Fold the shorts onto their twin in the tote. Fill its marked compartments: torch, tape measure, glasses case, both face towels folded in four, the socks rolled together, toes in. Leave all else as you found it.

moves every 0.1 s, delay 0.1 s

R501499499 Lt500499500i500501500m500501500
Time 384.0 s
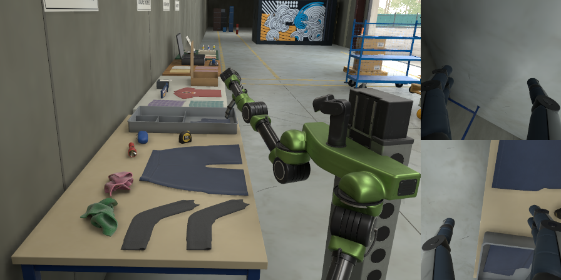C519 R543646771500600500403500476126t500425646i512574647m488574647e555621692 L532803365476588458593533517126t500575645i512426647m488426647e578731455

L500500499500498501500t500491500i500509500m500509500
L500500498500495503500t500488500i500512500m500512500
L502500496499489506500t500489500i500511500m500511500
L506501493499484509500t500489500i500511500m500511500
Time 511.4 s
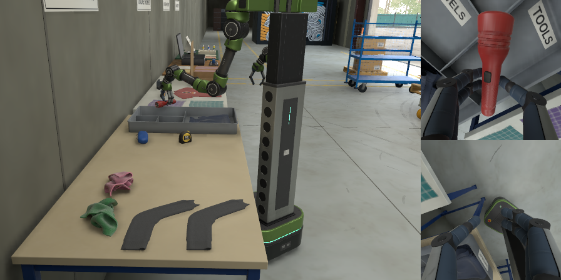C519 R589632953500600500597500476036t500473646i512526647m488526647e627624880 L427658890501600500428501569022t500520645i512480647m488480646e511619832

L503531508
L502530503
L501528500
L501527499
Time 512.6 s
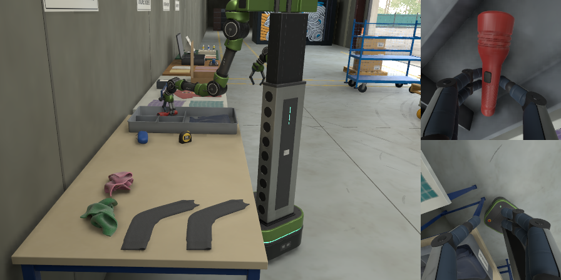C519 R589632953500600500597500476036t500473646i512526647m488526647e627624880 L429678895500600500430500571022t500520645i512481647m488480646e512619833

L501504493
L501506492
L502507493
L501507496
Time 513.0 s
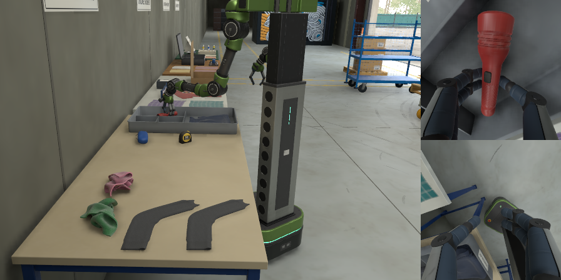C519 R589632953500600500597500476036t500473646i512526647m488526647e627624880 L428680893500600500430500571022t500520645i512481647m488480646e512619832

L501506498
L501504499
L501502499t500481493
hold
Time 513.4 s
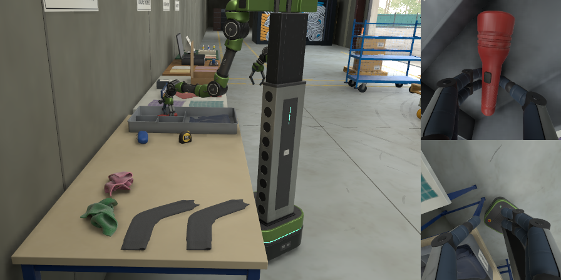C519 R589632953500600500597500476036t500473646i512526647m488526647e627624880 L428682892500600500430500571022t500520645i512481647m488480646e513619832

hold
hold
L501500500t500490497i500510497m500508498
Lt500499500i500500501m500500501
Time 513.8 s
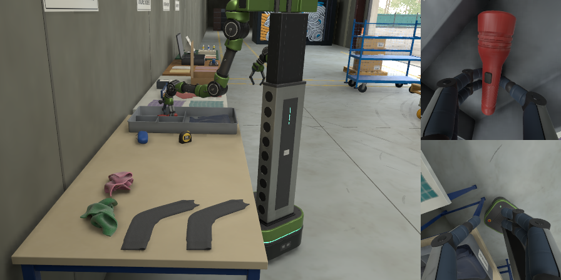C519 R589632953500600500597500476036t500473646i512526647m488526647e627624880 L429682892500600500430500571022t500520645i512481646m488481646e513619832

Lt500501500i500498500m500498500
Lt500502500i500497500m500497500
Lt500503499i500497499m500497499
Lt500508500i500492500m500493500
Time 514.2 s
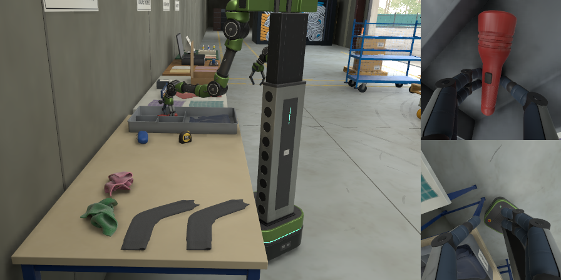C519 R589632953500600500597500476036t500473646i512526647m488526647e627624880 L429683892500600500430500571028t500523645i512478647m488478647e513619832

Lt500508500i500491500m500492500
Lt500506500
Lt500503500m500496500
hold
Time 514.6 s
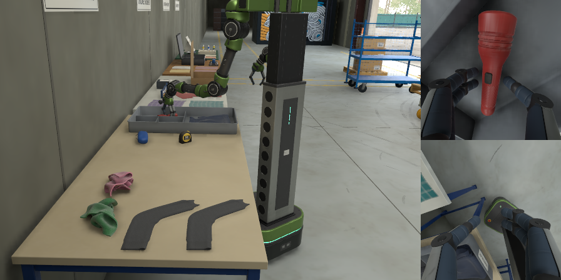C519 R589632953500600500597500476036t500473646i512526647m488526647e627624880 L429683892500600500430500571044t500531645i512470647m488470647e513619832

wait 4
L500496499
L501490499
L501482499
L501473499
L501467499
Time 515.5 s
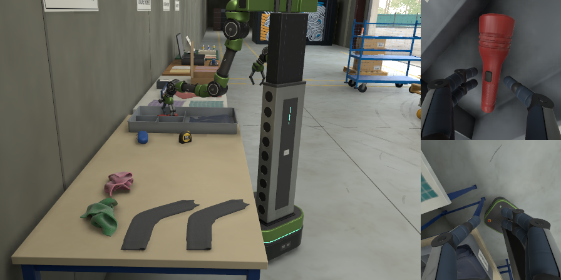C519 R589632953500600500597500476036t500473646i512526647m488526647e627624880 L429680892500600500430500571045t500531645i512469647m488469647e513619832

L500463499
L501462498500501500500
L501461497
L502467496
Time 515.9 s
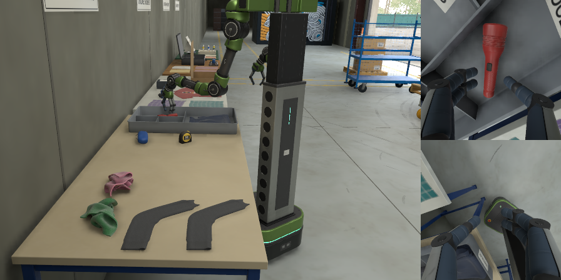C519 R589632953500600500597500476036t500473646i512526647m488526647e627624880 L429669892500600500430500571045t500532645i512469647m488469647e513619832

L502479497
hold
L501497499
hold
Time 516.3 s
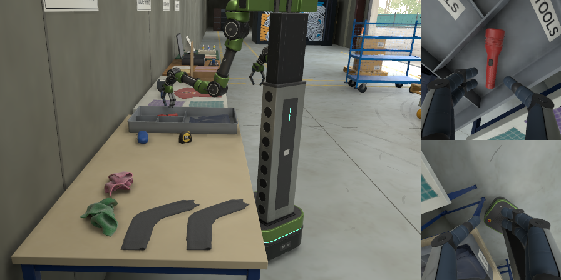C519 R589632953500600500597500476036t500473646i512526647m488526647e627624880 L429661891500600500431500572045t500532645i512469647m488469647e513619832

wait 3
L500500499
hold
hold
L501499499
hold
L501499499
hold
L504496489500501500500t500509500i500492500m500492500
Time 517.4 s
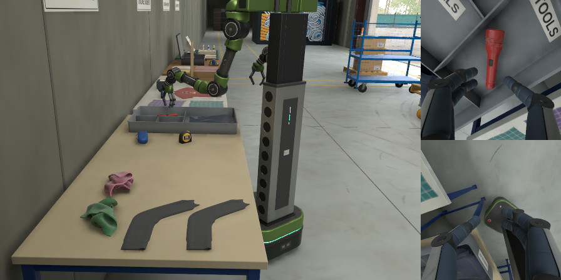C519 R589632953500600500597500476036t500473646i512526647m488526647e627624880 L429661891500600500430500572045t500532645i512469647m488469647e512619832

L511489471500502500500t500511500i500490500m500490500
L517484453
L522483442500502500500t500504500
L523487437500502500500
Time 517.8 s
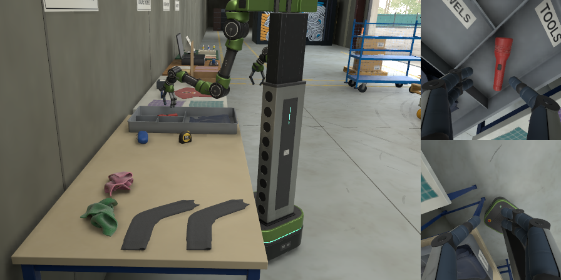C519 R589632953500600500597500476036t500473646i512526647m488526647e627624880 L431658882500600500432500573064t500541645i512460647m488460647e516621828

L524491436
L524494436500502499500
L524496437500502499500
L524497436499503500500
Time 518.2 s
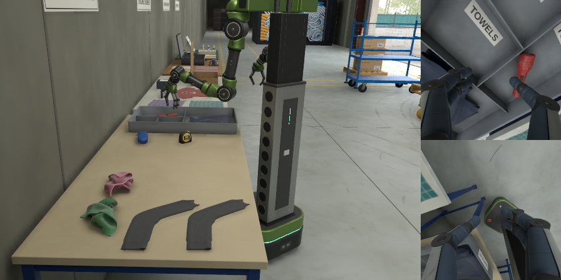C519 R589632953500600500597500476036t500473646i512526647m488526647e627624880 L438655861500600501433499574065t500542645i512459647m488460646e526623820

L525498436499503500500
L525499436
L526499437500502499500
L526500437500502499500
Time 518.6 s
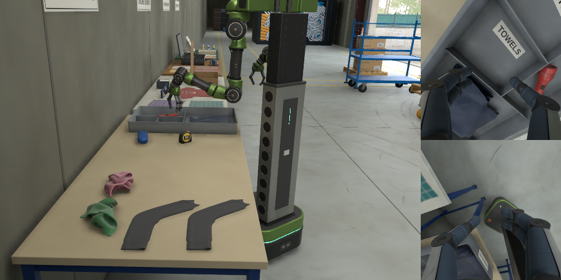C519 R589632953500600500597500476036t500473646i512526647m488526647e627624880 L445654840500600501435499576065t500542645i512459647m488460646e537624815

L526500437499503500500
L526500437499503500500
L526500437
L525500437499502500500
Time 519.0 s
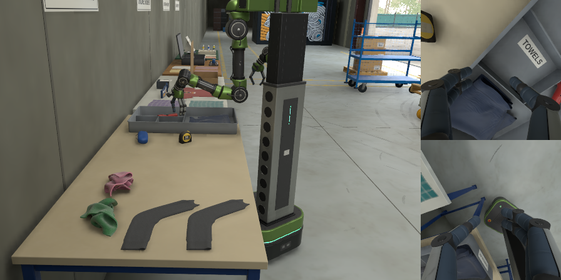C519 R589632953500600500597500476036t500473646i512526647m488526647e627624880 L452655819500600501438499578065t500542645i512459647m488460646e544624816

L525500437499502500500
L525500436499503500500
L524500436500503499500
L522502438500503499500
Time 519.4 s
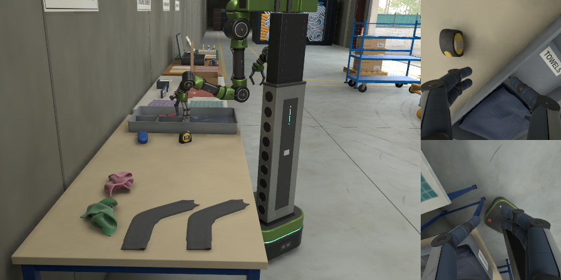C519 R589632953500600500597500476036t500473646i512526647m488526647e627624880 L459655798499600500440499580065t500542645i512459647m488460646e545624819

L519505442
L515511451499502499500
L511519463
L507523476
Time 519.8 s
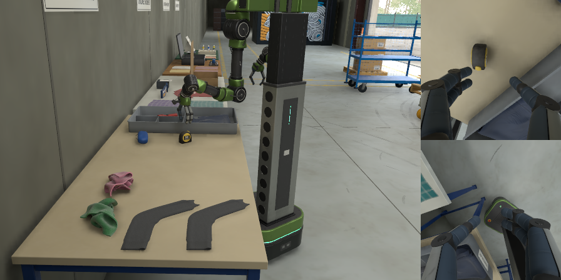C519 R589632953500600500597500476036t500473646i512526647m488526647e627624880 L464657779500600501442499581065t500542645i512459647m488460646e540624817

L505523485
L503517491
hold
hold
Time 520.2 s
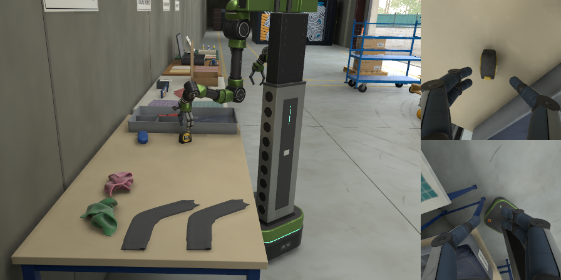C519 R589632953500600500597500476036t500473646i512526647m488526647e627624880 L466664774500600500442500582065t500542645i512459647m488460646e538624816

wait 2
L500502498
L500505496500501500500
L500510493500502500500
L500513492500503500500
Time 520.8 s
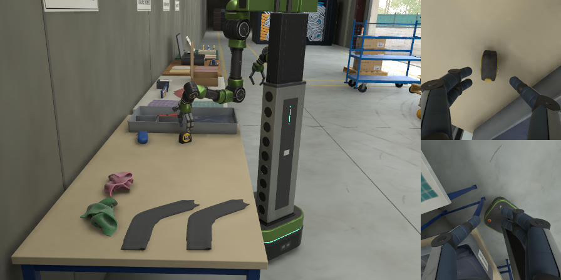C519 R589632953500600500597500476036t500473646i512526647m488526647e627624880 L465665774500600500442500582065t500542645i512459647m488460646e538624816

L500516494
L500517496500502501500
L501517498
L501516499
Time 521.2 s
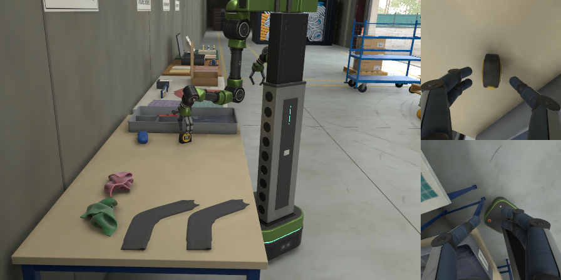C519 R589632953500600500597500476036t500473646i512526647m488526647e627624880 L465670772500600500445500583065t500542645i512459647m488460646e537624815

L501514500500500500500
L501511500
hold
hold
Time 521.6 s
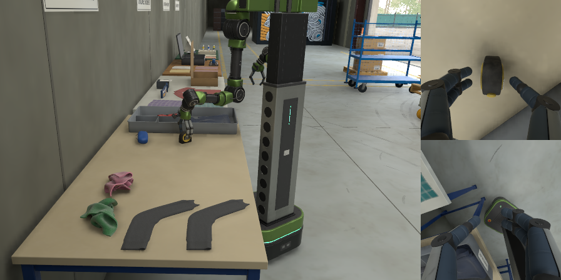C519 R589632953500600500597500476036t500473646i512526647m488526647e627624880 L465675772500600500445500584065t500542645i512459647m488460646e538624815

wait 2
Lt500495500i500505500m500505500
hold
Lt500495500i500505500m500505500
Lt500495500i500505500m500505500
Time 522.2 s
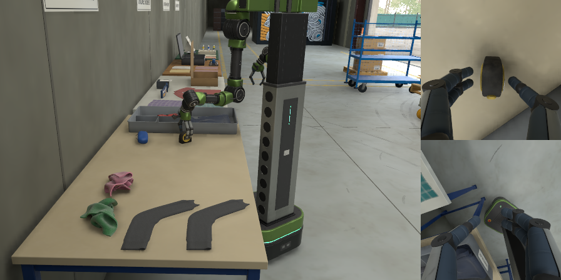C519 R589632953500600500597500476036t500473646i512526647m488526647e627624880 L465675772500600500445500584059t500539645i512462647m488463647e538624815

Lt500495500i500505500m500505500
Lt500495500i500505500m500505500
Lt500495500i500505500m500505500
Lt500495500i500505500m500505500
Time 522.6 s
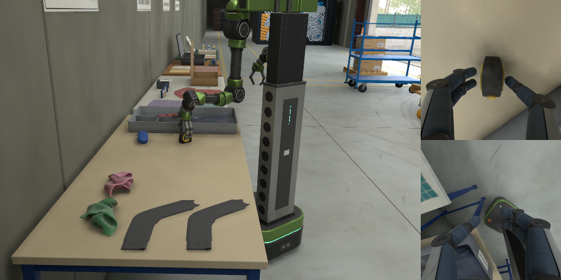C519 R589632953500600500597500476036t500473646i512526647m488526647e627624880 L465675772500600500445500584048t500533645i512468647m488468647e538624815

Lt500495500i500505500m500505500
Lt500495500i500505500m500505500
Lt500495500i500505500m500505500
Lt500495500i500505500m500505500
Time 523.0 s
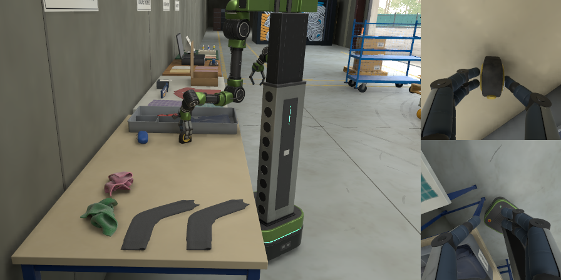C519 R589632953500600500597500476036t500473646i512526647m488526647e627624880 L465675772500600500445500584036t500527645i512474647m488474647e538624815

Lt500501500i500505500m500505500
Lt500501500i500505500m500505500
Li500500499m500502500
Lt500490497i500505498m500504498
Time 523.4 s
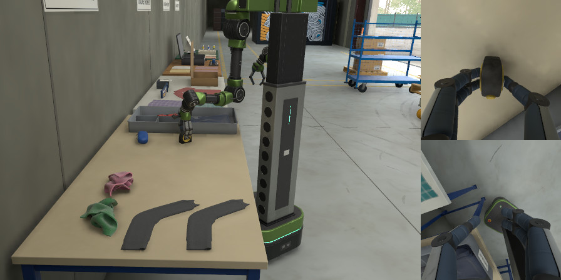C519 R589632953500600500597500476036t500473646i512526647m488526647e627624880 L465675772500600500445500584030t500526646i512478647m488479647e538624815

Lt500481494i500511497m500509497
Lt500476491i500516495m500515495
Lt500479492m500516495
Li500518494m500517494
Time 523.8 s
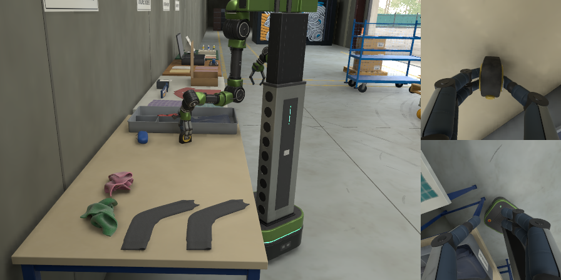C519 R589632953500600500597500476036t500473646i512526647m488526647e627624880 L465675772500600500445500584026t500522645i512478647m488479646e538624815

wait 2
L500493500
L500485500
L500473501500499500500
L500465502500498500500
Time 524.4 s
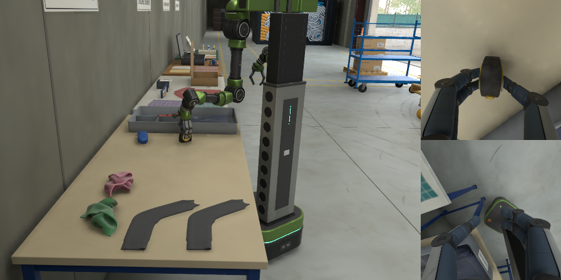C519 R589632953500600500597500476036t500473646i512526647m488526647e627624880 L465673772500600500445500584026t500522645i512478647m488479646e538624815

L500459505500498500500
L499457509500497500500
L495460521500497500500
L491465534500496500500
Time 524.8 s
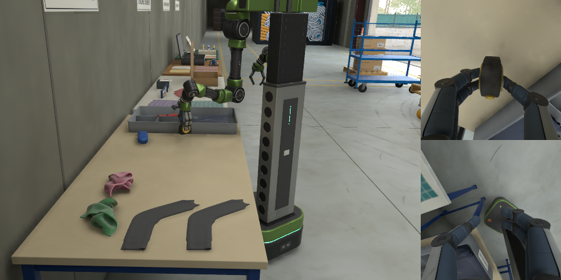C519 R589632953500600500597500476036t500473646i512526647m488526647e627624880 L464660774500600500443500582026t500522645i512478647m488479646e537624815

L488473546501496500500
L486479553501496500500
L486485556501497500500
L485488558501497501500
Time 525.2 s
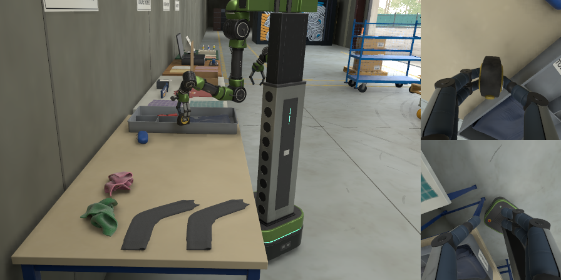C519 R589632953500600500597500476036t500473646i512526647m488526647e627624880 L461652788501600500439501579026t500522645i512478647m488479646e540624817

L485492559500497501500
L485495561501497501500
L486497563
L486498566501498500500
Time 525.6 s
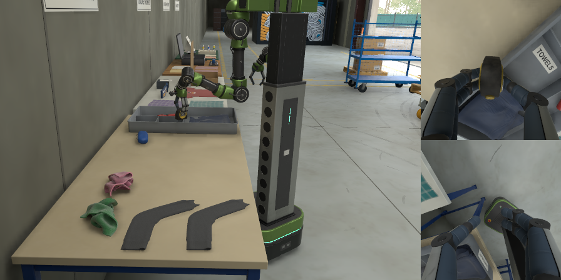C519 R589632953500600500597500476036t500473646i512526647m488526647e627624880 L457650808500600499437501577026t500522645i512478647m488479646e545624818

L486499567501498500500
L486499568
L486499568501498501500
L487499568501498501500
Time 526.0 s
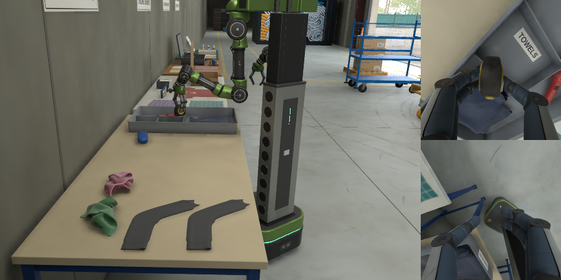C519 R589632953500600500597500476036t500473646i512526647m488526647e627624880 L453650831501600500435501576026t500522645i512478647m488479646e545624815

L487498568500497501500
L487498568
L487498568501498500500
L488499567501498500500
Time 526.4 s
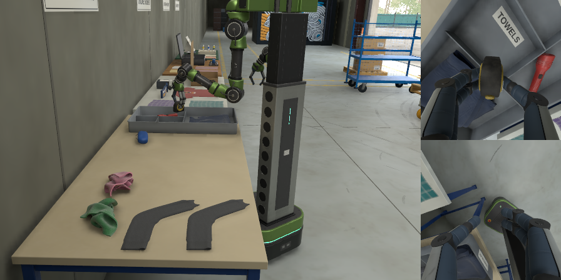C519 R589632953500600500597500476036t500473646i512526647m488526647e627624880 L449649853500600499433501574026t500522645i512478647m488479646e539624815

L489502562
L490506556
L492513548501499501500
L493521541
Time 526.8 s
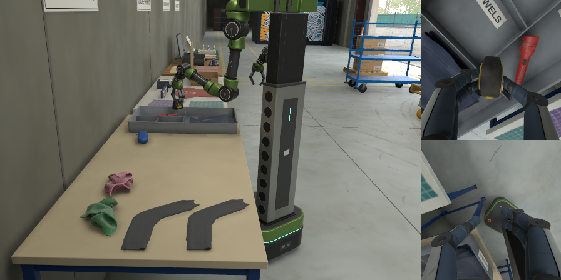C519 R589632953500600500597500476036t500473646i512526647m488526647e627624880 L446651874501600499432501573026t500522645i512478647m488479646e530624820

L496528529
L497532518
L499532508
L500530502
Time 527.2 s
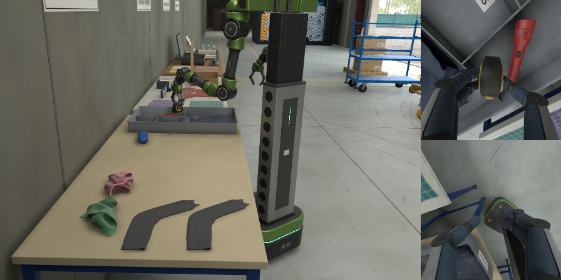C519 R589632953500600500597500476036t500473646i512526647m488526647e627624880 L445660884500600500431500573026t500522645i512478647m488479646e526623823

L501529500
L501528499
L501523499
L501517499
